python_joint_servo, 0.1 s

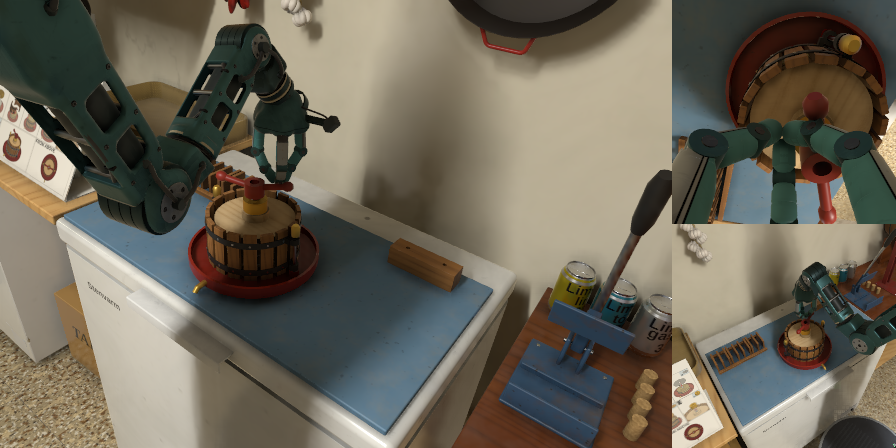R joints 0 19 110 -16 -92 -159, 514 -27 188, 0 1 -100, -90 44 0, 3, tips 0 -11 152, 7 4 152, -9 5 153. Torso joints 811. Base. Camera -188 -418 611, 78 30 -54, 41 -91 8
arm.servo_j([-0.008, 0.327, 1.916, -0.286, -1.599, -2.780])
arm.gripper.move(0.003)
arm.move_thumb(0.000, -0.011, 0.152)
arm.move_index(0.007, 0.004, 0.152)
arm.move_middle(-0.009, 0.005, 0.153)
torso.move(0.811)
base.move(0.000, 0.000, 0.000)

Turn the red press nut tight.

arm.servo_j([0.039, 0.219, 2.078, -0.259, -1.640, -2.830])
arm.gripper.move(0.004)
arm.move_thumb(0.000, -0.010, 0.153)
arm.move_index(0.008, 0.005, 0.153)
arm.move_middle(-0.009, 0.006, 0.153)
